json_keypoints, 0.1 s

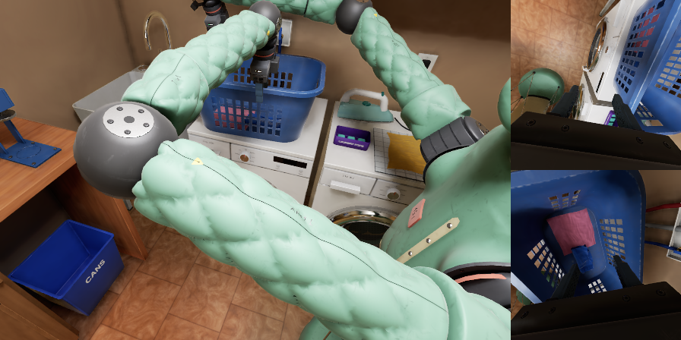R 894 -574 1215, -8 -37 -92, 13 -92 36, 62. L 623 -299 1180, 5 -21 -98, 15 -96 21, 62. Camera 365 422 1549, 26 -69 -68, -93 -38 3
{"right": {"points": [904.2, -528.9, 1326.1, 889.1, -536.0, 1200.4, 899.6, -611.5, 1230.0]}, "left": {"points": [617.4, -274.0, 1296.9, 629.4, -338.6, 1188.4, 616.8, -259.4, 1170.9]}}

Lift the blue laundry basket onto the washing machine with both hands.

{"right": {"points": [904.1, -513.8, 1337.7, 892.4, -520.7, 1211.7, 902.7, -596.1, 1241.3]}, "left": {"points": [613.6, -256.1, 1300.6, 625.0, -320.1, 1191.7, 612.3, -240.8, 1174.7]}}
